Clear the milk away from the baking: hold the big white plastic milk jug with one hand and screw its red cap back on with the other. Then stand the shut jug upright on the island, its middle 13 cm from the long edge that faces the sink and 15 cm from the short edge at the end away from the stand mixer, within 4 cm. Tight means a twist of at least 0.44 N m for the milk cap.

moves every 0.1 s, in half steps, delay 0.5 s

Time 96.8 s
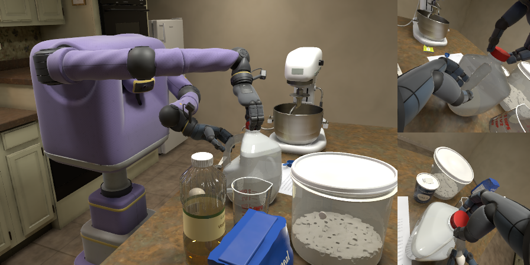C520 R534582487500600500513500401033t515514605i526562606m507562606e458535486 L517603495553550431427484433020t517477605i526441607m507441607e486581581

R500506502500514500500t512531491
R500506500500510500500
hold
hold
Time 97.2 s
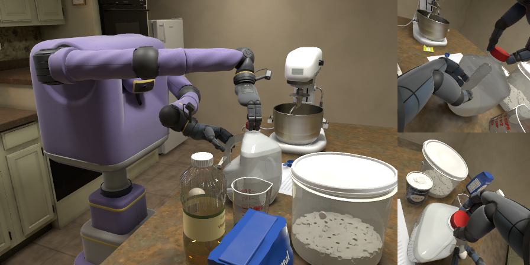C520 R534582487500600500500500400033t515514605i526562606m507562606e460536492 L517603496553550431427484433020t517477605i526441607m507441607e486581581

Rt510527493i500485495m499492498
Rt504512499i500494499m500497500
Rt500499500i500501500m500501500
Rt500497500i500503500m500503500
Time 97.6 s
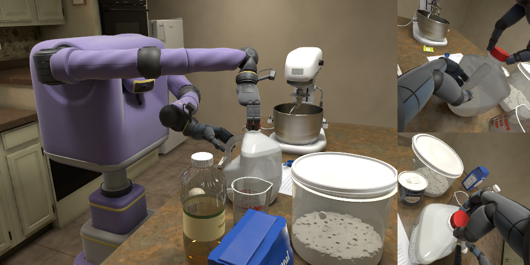C520 R534582487500600500489500401033t515514605i526562606m507562606e462536497 L517603496553550431427484433020t517477605i526441607m507441607e486581581

Rt501496500i500505500m500505500
Rt502493500i500509500m500510500
Rt502495500i500507500m500510500
Rt501498500m500505500
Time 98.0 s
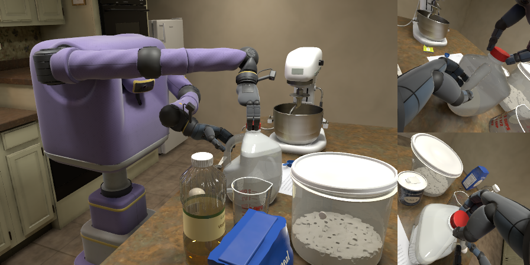C520 R534582487500600500488500401034t516513605i526562606m507562606e462537497 L517603496553550431427484433020t517477605i526441607m507441607e486581581

hold
R496496501500484498500t500501500
R496496503500462498500t500501500
R494498501500452500500
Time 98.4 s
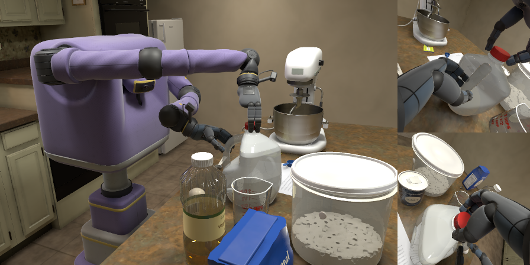C520 R535583487500600500488500401044t515509606i526568606m507568606e462537498 L516603495552550431427484433020t516477605i526441606m507441606e485582581

R494498501500448500500e479504439
R496496501500432500500
R498496502500412500500
R498496500500402500500
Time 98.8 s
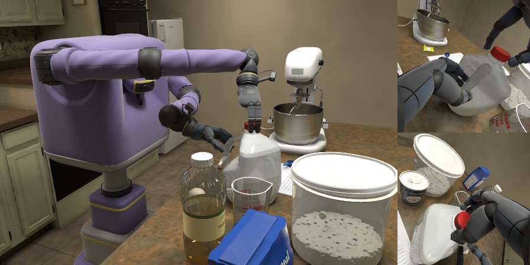C520 R535583487500600500493500400051t516506605i526573606m507573606e461537495 L516603496552550431427484433020t516477605i526441606m507441606e485582581

R496496501500400500500
R496496503500402500500
R498496502500406500500e463494459
R498496502502414498500e476492472
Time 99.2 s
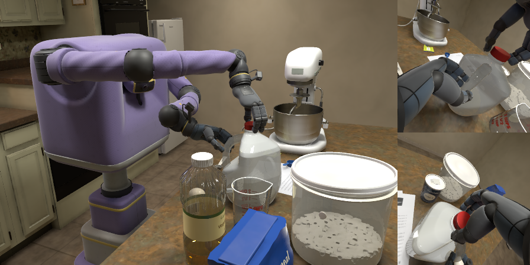C520 R535583487500600500536500407050t516507605i526573606m507573606e455536479 L516603496552550431427484433020t516477605i526441606m507441606e485581582

R500496502502426498500
R498498500500434500500
R498496500500450500500
R496494501500476500500
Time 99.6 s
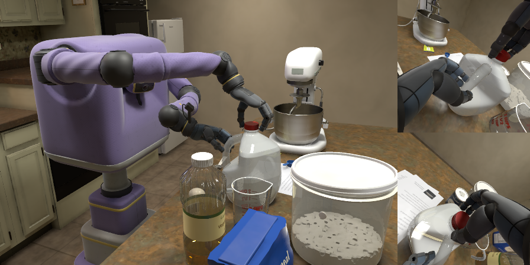C520 R535583487499600500590500456050t516507605i526573606m507573606e445536463 L516603495552550431427484433020t516477605i526441606m507441606e485582582

R496494503
Lt500483495
hold
Rt500506500i500494500m500494500
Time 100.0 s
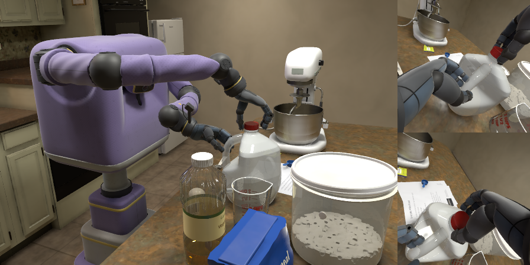C520 R535583487500600500599500513050t516507605i526573606m507573606e441536459 L516603495552550431427484433020t516477605i526441606m507441606e485582582

Rt500513500i500488500m500488500
Ri500488500m500488500
Rt500501500i500495500m500495500
Rt501507499i500499499m500501500
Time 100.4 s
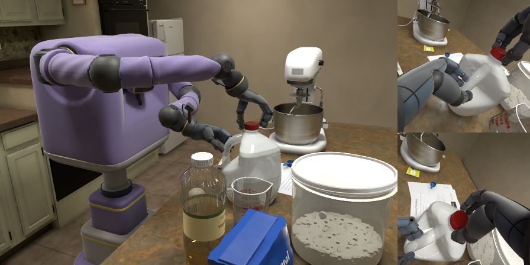C520 R534583487500600501597500524050t516507605i526573606m507573606e441537458 L516603495552550431427484433020t516477605i526441606m507441606e485582582

Rt502518497i500492497m500498499
Rt503529493i500485495m500493498
Ri500484495
R499498504t503530491i500480493m500489497
